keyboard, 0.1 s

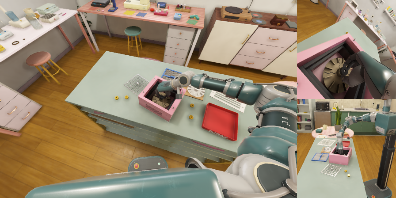R 89 601 391, 0 100 2, -96 -1 28, 21, tips 14 26 124, 23 64 125, 6 61 125, -10 42 57, -22 42 51. Base. Head -5 58. Camera 666, 0 85 53, 100 0 0

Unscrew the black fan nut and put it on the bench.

> q9 x15
